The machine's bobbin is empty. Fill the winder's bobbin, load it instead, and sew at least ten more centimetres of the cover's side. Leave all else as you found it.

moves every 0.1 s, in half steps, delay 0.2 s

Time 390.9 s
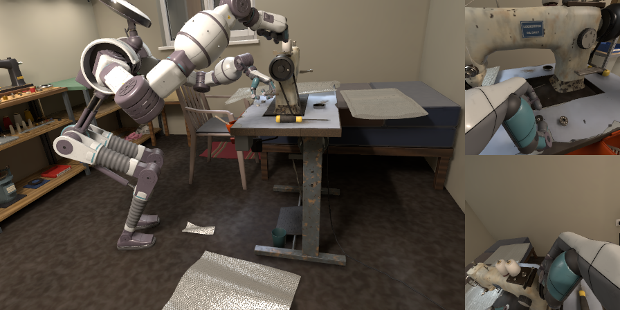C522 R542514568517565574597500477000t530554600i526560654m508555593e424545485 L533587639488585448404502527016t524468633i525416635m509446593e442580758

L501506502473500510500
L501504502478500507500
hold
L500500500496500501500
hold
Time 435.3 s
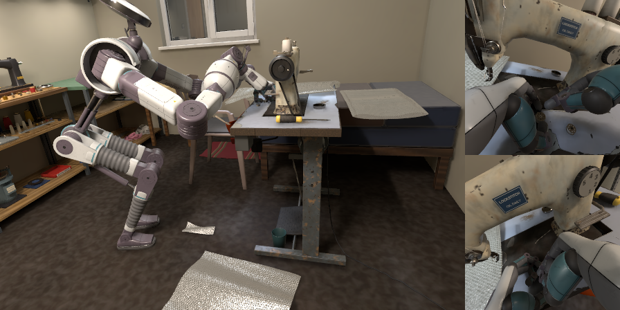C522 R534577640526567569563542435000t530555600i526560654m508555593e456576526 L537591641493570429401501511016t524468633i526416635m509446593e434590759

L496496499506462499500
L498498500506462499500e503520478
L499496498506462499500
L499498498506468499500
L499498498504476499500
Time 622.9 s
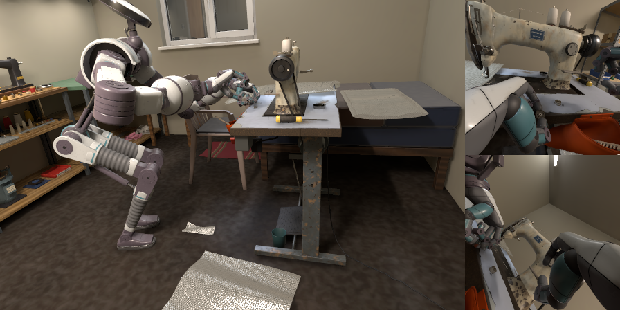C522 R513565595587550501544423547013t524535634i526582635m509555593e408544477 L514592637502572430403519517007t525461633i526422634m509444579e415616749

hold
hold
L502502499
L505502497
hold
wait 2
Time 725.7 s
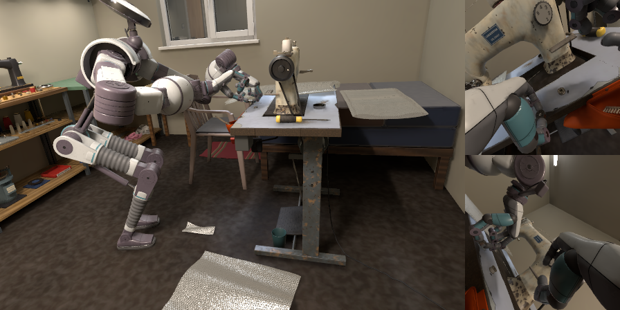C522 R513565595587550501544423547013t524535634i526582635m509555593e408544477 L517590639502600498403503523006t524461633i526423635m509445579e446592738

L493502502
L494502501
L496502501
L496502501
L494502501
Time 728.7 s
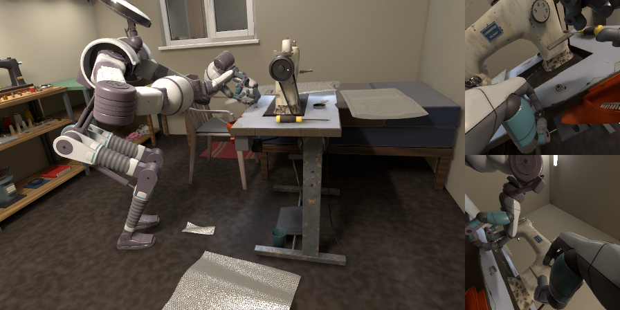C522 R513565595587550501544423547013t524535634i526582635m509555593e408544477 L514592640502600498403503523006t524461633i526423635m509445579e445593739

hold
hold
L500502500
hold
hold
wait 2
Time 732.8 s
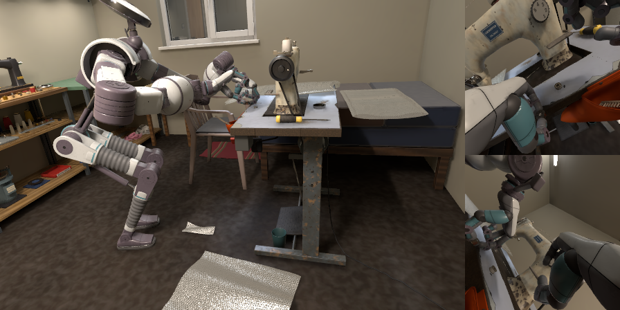C522 R513565595587550501544423547013t524535634i526582635m509555593e408544477 L513592640502600498403503523006t524461633i526423635m509445579e444594740

hold
L502500500
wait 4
L502500499
Lt502492497m500499499
hold
hold
hold
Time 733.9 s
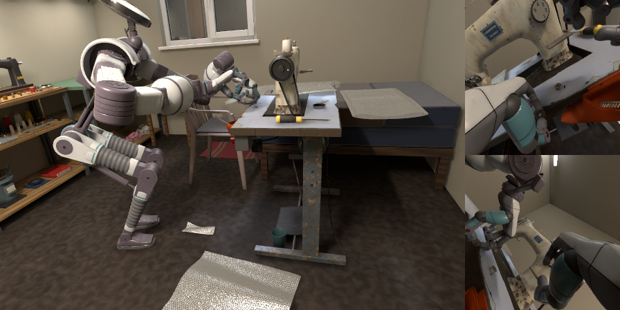C522 R513565596587550501544423547013t524535634i526582635m509555593e408544477 L514592640502600498403503523007t524461633i526423635m509444579e444594740

hold
hold
L504500499
hold
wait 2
L504500499
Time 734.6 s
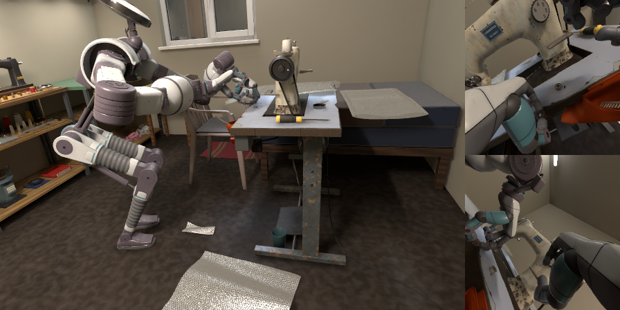C522 R513564595587550501544423547013t524535634i526582635m509555593e408544477 L514592640502600498403503523007t525462633i526424635m509444578e444594740

hold
hold
hold
L504500499
L507500498
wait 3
L504500499
hold
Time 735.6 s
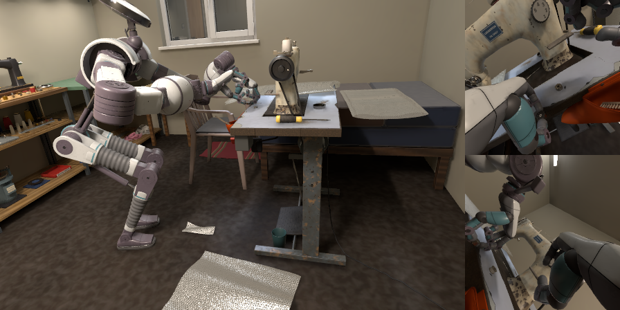C522 R512564596587550501544423547013t524535634i526582635m509555593e408544477 L514592640502600498403503524008t525463633i527425635m509444578e445594739

hold
L504498499
hold
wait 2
L504498499
hold
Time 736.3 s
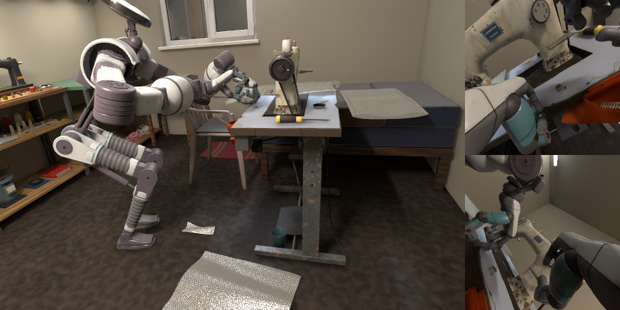C522 R513564595587550501544423547013t524535634i526582635m509555593e408544477 L514591640502600498403503524008t525463633i527425635m509444578e445594739

hold
hold
L506498499
hold
hold
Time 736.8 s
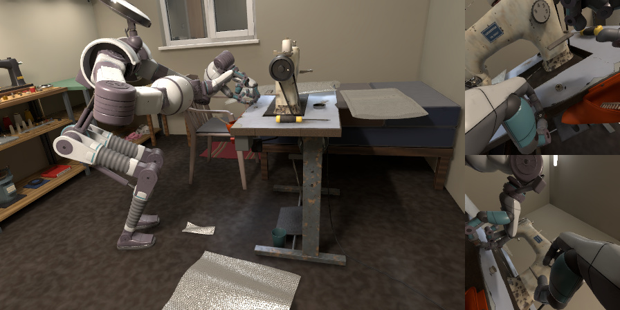C522 R513564596587550501544423547013t524535634i526582635m509555593e408544477 L514591640502600498403502524008t525463633i527425635m509444578e445593739

hold
L504500499
L505498497
hold
hold
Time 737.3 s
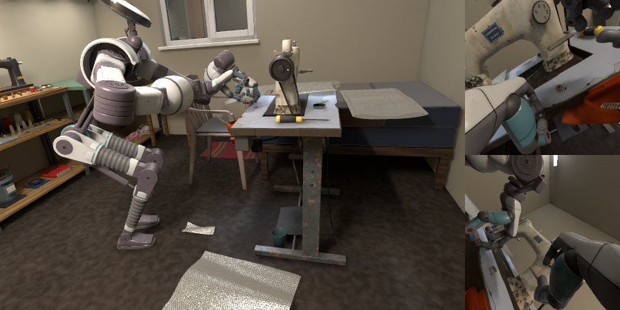C522 R512564595587550501544423547013t524535634i526582635m509555593e408544477 L514591640502600498403502524008t525463633i527425635m509444578e445593739

hold
L502500500
hold
hold
hold
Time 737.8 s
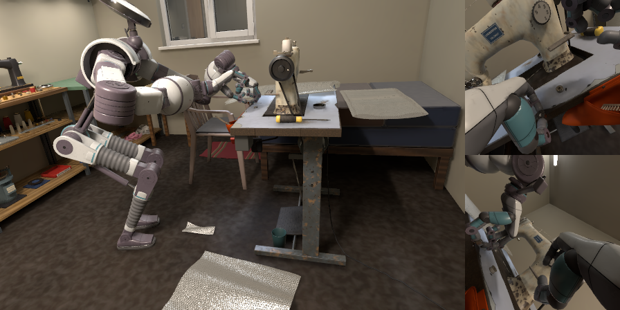C522 R513565595587550501544423547013t524535634i526582635m509555593e408544477 L515591640502600498403502523007t525462633i526424635m509444578e445593739

hold
L502498500
hold
hold
hold
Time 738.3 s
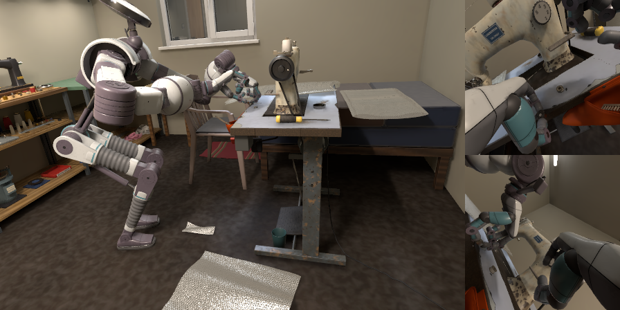C522 R513565595587550501544423547013t524535634i526582635m509555593e408544477 L515590640502600498403503523007t525462633i526424635m509444578e446593739

hold
L502502499
hold
hold
hold
L502500500
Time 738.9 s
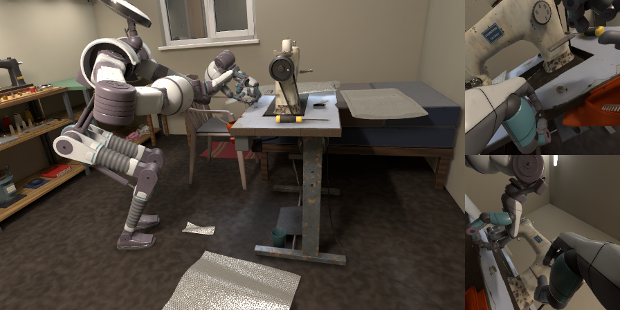C522 R513565595587550501544423547013t524535634i526582635m509555593e408544477 L515590640502600498403502523007t525462633i526424635m509444578e446593739

L504502499
hold
hold
L500500500
hold
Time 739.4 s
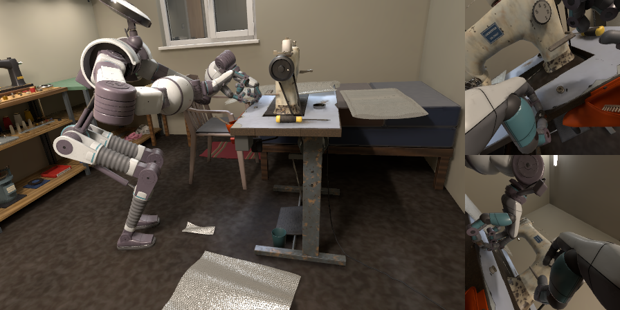C522 R513565595587550501544423547013t524535634i526582635m509555593e408544477 L516591640502600498403502523007t525462633i526424635m509444578e446593739

hold
L502500500
Le503494505
hold
hold
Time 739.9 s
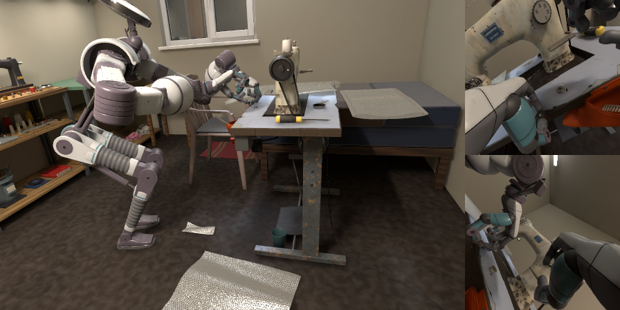C522 R513565595587550501544423547013t524535634i526582635m509555593e408544477 L516591640502600498403503523007t525462633i526424635m509444578e446592739

hold
hold
L502502499
hold
hold
L502500500
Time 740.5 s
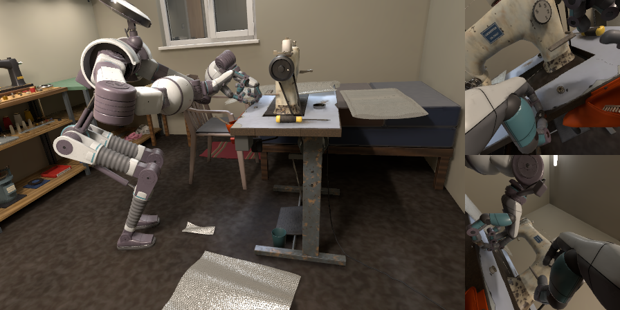C522 R513565595587550501544423547013t524535634i526582635m509555593e408544477 L516591640502600498403502523007t525462633i526424635m509444578e446592739

hold
hold
hold
L502500499
hold
hold
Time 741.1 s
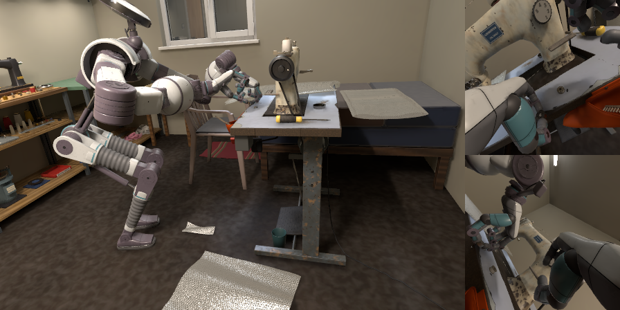C522 R513565595587550501544423547013t524535634i526582635m509555593e408544477 L517591640502600498403502523007t525462633i526424635m509444578e446592739

hold
L502502500
hold
L502502499
hold
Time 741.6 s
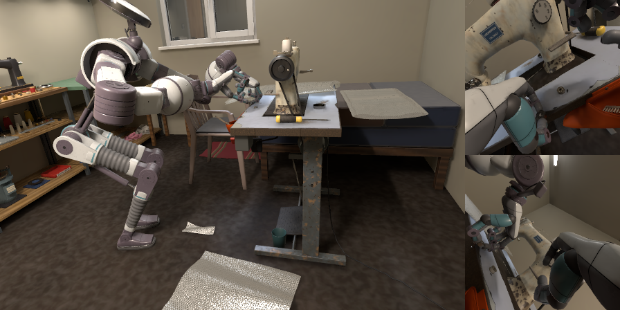C522 R513565595587550501544423547013t524535634i526582635m509555593e408544477 L517591639502600498403502523007t525462633i526424635m509444578e446592739

hold
hold
L502500500
hold
hold
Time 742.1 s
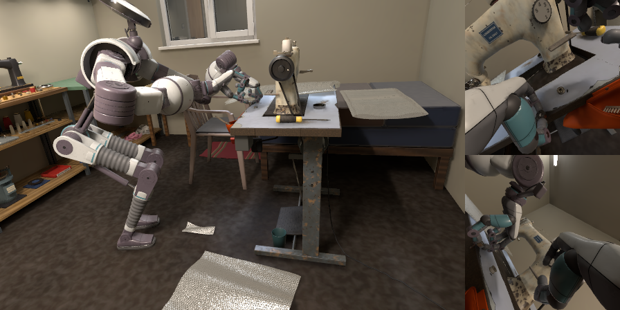C522 R513565595587550501544423547013t524535634i526582635m509555593e408544477 L517591639502600498403502523007t525462633i526424635m509444578e446592739

L502500500
hold
hold
hold
L500502500
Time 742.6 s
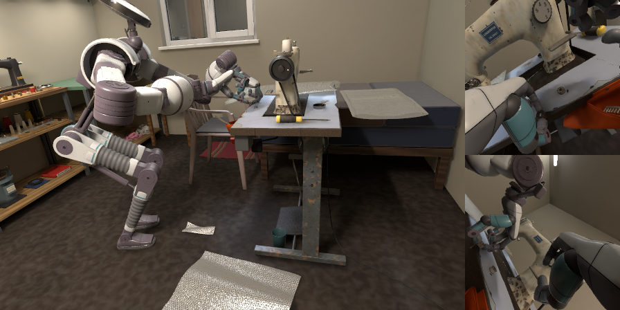C522 R513565595587550501544423547013t524535634i526582635m509555593e408544477 L517591639502600498403502523007t525462633i526424635m509444578e446592739

hold
hold
hold
hold
L500502500493500502500
L500502500486500505500
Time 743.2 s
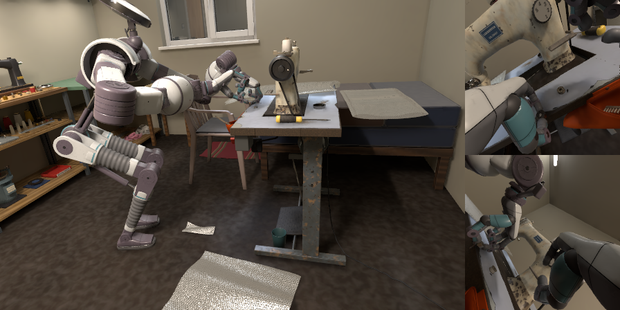C522 R513565595587550501544423547013t524535634i526582635m509555593e408544477 L517591639502600497403502523007t525462633i526424635m509444578e446592739

L501502502483500504500
L502500500483500504500
L500500500483500504500
L500500500483500504500
L500502500483500504500
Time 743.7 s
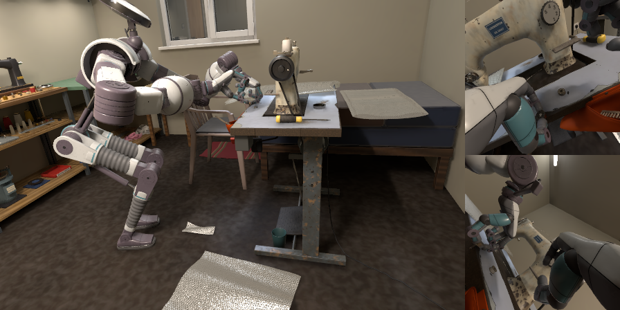C522 R513565595587550501544423547013t524535634i526582635m509555593e408544477 L517591639498599483403502523007t525462633i526424635m509444578e442596740

L500502500485498505500
L502500500491498504500
L500500500496500501500
L500500500
hold
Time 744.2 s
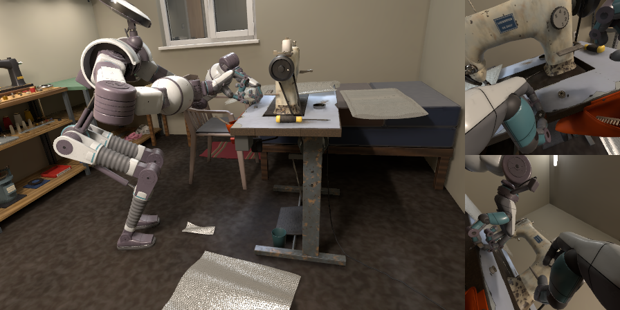C522 R513565595587550501544423547013t524535634i526582635m509555593e408544477 L517591639495597474403501523007t525462633i526424635m509444578e439600741

hold
hold
L500502500
hold
hold
hold
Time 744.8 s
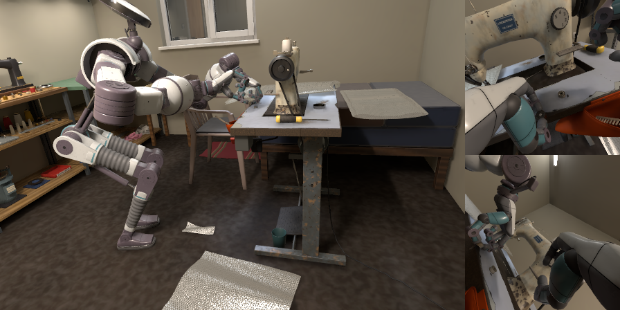C522 R513565595587550501544423547013t524535634i526582635m509555593e408544477 L517592639495596474403501523007t525462633i526424635m509444578e439600741

hold
L502502500
hold
hold
hold
hold
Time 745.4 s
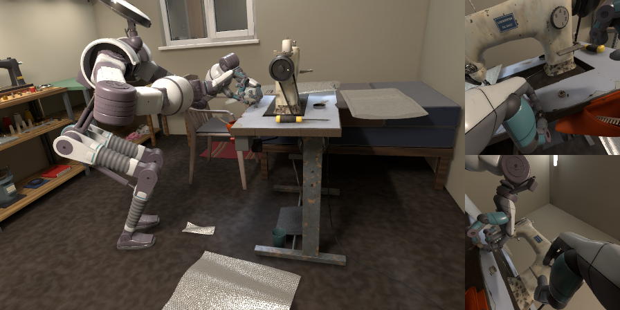C522 R513565595587550501544423547013t524535634i526582635m509555593e408544477 L517592639495596474403501523007t525462633i526424635m509444578e439600741

hold
L500502498
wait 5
L500502500
hold
hold
hold
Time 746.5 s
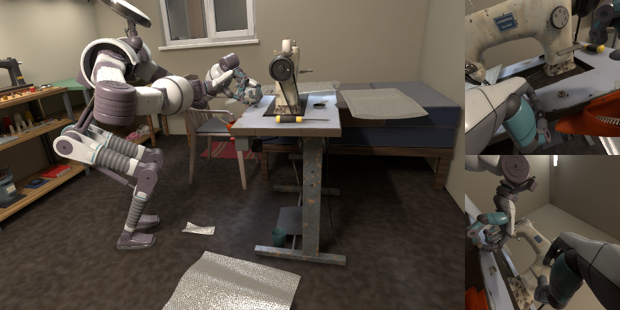C522 R513565595587550501544423547013t524535634i526582635m509555593e408544477 L517592639495596474403502523007t525462633i526424635m509444578e439600741

hold
hold
L502504500
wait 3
L500506500
hold
hold
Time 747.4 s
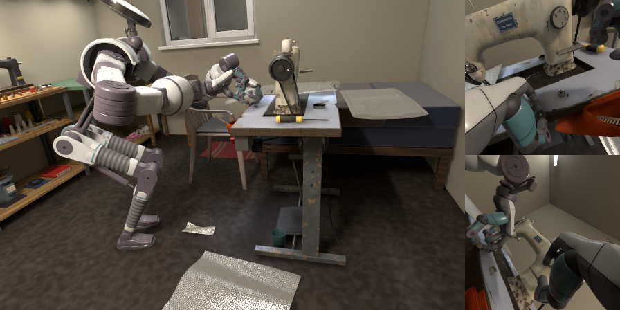C522 R513565595587550501544423547013t524535634i526582635m509555593e408544477 L517592639496596474403502523007t525462633i526424635m509444578e438600741

L502504500
hold
L502502500
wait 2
Rt505502501i499504503m500500502
Rt531517502i499521511m499499519
Rt553539493i501561506m497536555
Rt553558476i505581485m497601551
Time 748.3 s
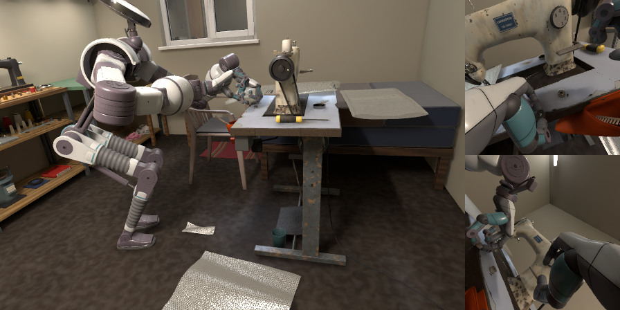C522 R513565595587550501544423547012t535539636i525590641m508553599e408544477 L517592639495597474403502523007t525462633i526424635m509444578e439600741

Rt526566462i509560478m499623512
Rt497555463i510527483m501587479
Rt483534477i508511490m501534479
Rt491513490i502501500m500507494 Lt500491497
Rt496494505i493474521m499475516
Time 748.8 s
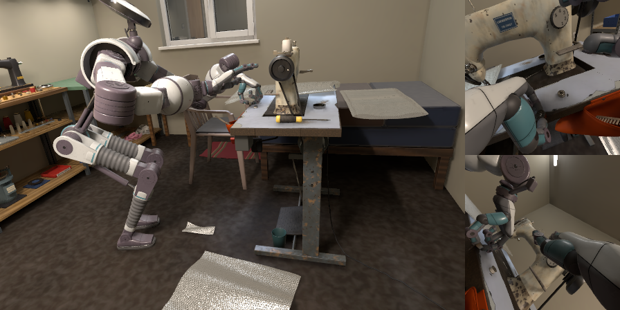C522 R513564595587550501544423547033t577625592i537674623m506682633e408544477 L517592639495597474403502523007t525462633i526424635m509444578e439600741

Rt494474515i489433535m499417519
Rt481457516i491403525m502383479
Rt466448504i497422508m503410444
Rt466455496i500458497m504462447
Rt477475493i500487497m501493476
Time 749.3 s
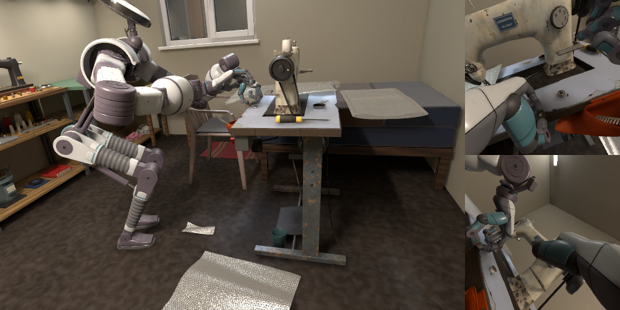C522 R513565595587550501544423547000t555584608i524579658m507561619e408544477 L517592639495597474403502523007t525462633i526424635m509444578e439600741

Rt488491494i500496499m500499493
Rt492497495i501495499m500500497
R501500504503502503500t497499496m500500498
R504500511508504508500t498499498
R507500520515508516500t499500498i500498499
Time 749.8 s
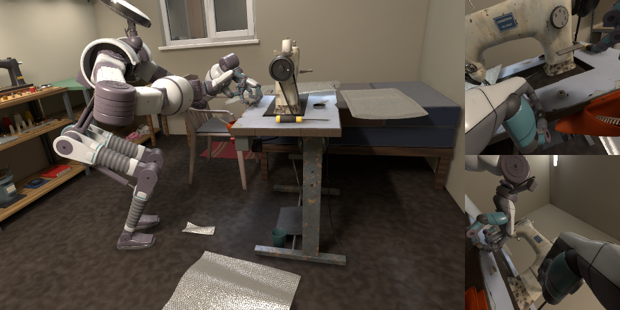C522 R513564596586551501545423545000t531555601i526562654m508555593e408544477 L517592639495597474403502523007t524462633i526424635m509444578e439600741

R512500526519512523500i500498499
R513500532525514526500
R513498532525516526500i500497499
R511500529525516526500
R512500528525514526500
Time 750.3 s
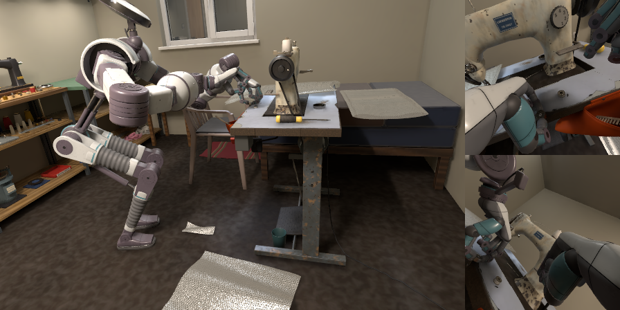C522 R515565602576565503562427527000t530555600i526559653m508555593e420548483 L517592639495597474403502523007t524462633i526424635m509444578e439600741

R507500522526514527500i500500501e544502529
R502498517526516527500e538496521
R499498512524516528500i500501500
R500500510524514528500
R498500510525514526500
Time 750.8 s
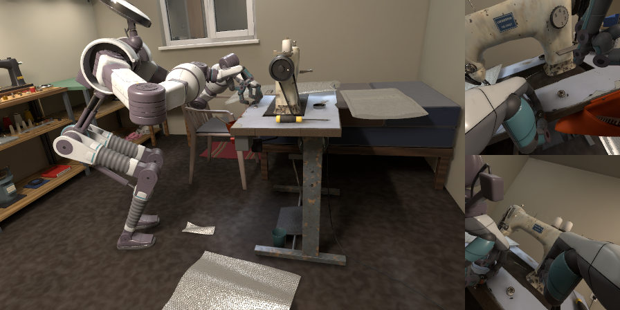C522 R515566608559580511580440503000t530555600i526560654m508555593e430549489 L517592639495597474403502523007t524462633i526424635m509444578e438600741

R498502510525514526500i500501500
R498500510525516526500
R500502510526516529500t500501500
R498502508526514529500
R498502508525514526500e512496509
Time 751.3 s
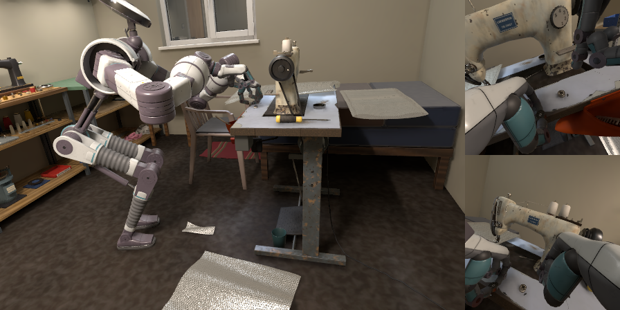C522 R513566611539588526591466478000t530554600i526560654m508555593e436550493 L517592639495597474403502523007t524462633i526424635m509444578e438600741

R498502508525514526500e512496509
R498502510525514526500e512498509
R498504510524514528500
R498504508524514528500
R498504508526514527500
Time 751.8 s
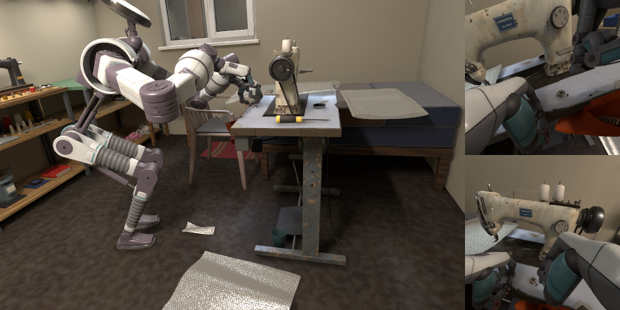C522 R512567614524588540593491464000t530554600i526559654m508555593e438550495 L517592639495597474403502523007t524462633i526424635m509444578e439600741

R498504508526516527500
R496504507525516526500
R498504510524514528500
R501516521523512526500
R511534540520510521500e523522526
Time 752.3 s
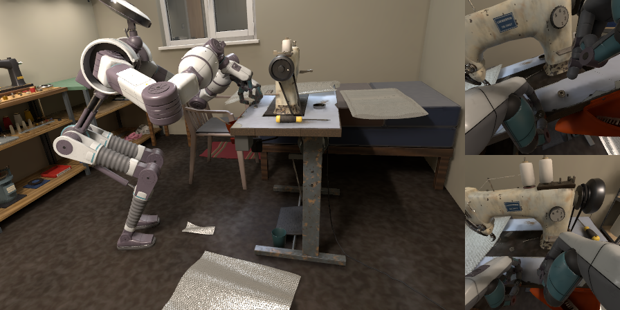C522 R510568617510581557586522454000t530554600i526559654m508555593e439552496 L517592639495597474403502523007t524462633i526424635m509444578e439600741

R518548554513508513500e532528537
R522546555
R517532541
R508516518
hold
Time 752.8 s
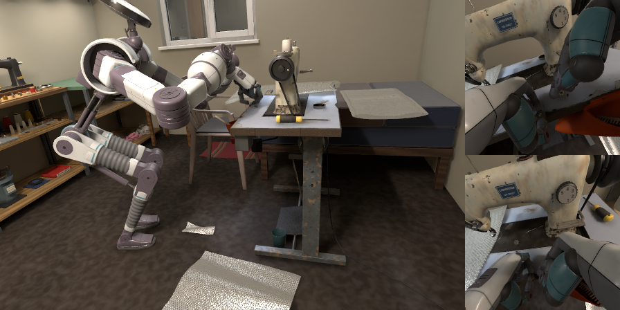C522 R514577629505576565580535452000t530554600i526559654m508555593e446559504 L517592639495597474403502523007t524462633i526424635m509444578e439600741

hold
hold
R501502502
R503504505
R502506507
R502508509
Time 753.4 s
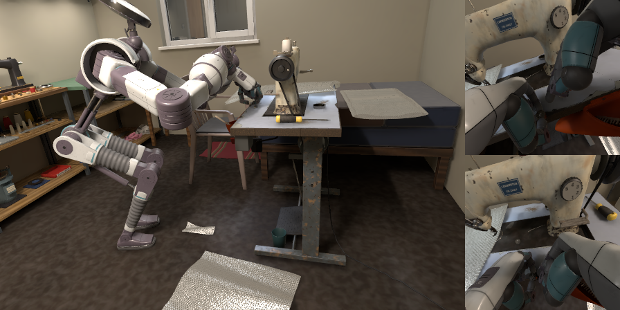C522 R514577629506576565580535452000t530554600i526559654m508555593e447559505 L517592639495597474403502523007t524462633i526424635m509444578e439600741

R502508509
R504510509
R504508509
R504508511
R504508509
